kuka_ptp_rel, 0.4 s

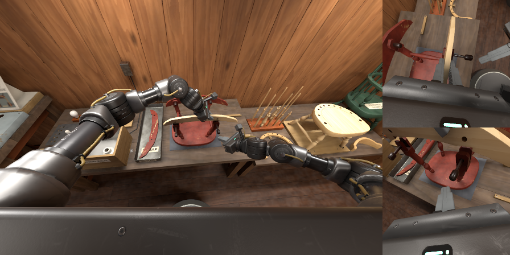R joints 33 51 -68 121 -16 -37 -116, 489 -162 228, 60 51 -62, 64 -77 -1, 0. L joints 71 4 -78 75 -58 -17 -122, 591 -109 294, 22 -54 -81, -98 -9 -20, 12. Torso joints 805. Base. Camera 124 -1 828, 59 0 -81, 0 -100 0

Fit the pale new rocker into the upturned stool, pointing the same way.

R: PTP_REL {A1 -0.03, A2 0.03, A3 0.00, A4 -0.01, A5 0.04, A6 0.05, A7 -0.03}
L: PTP_REL {A1 -0.93, A2 0.14, A3 -0.72, A4 -0.10, A5 1.46, A6 -0.30, A7 -1.45}
L: GRIP(0.0)
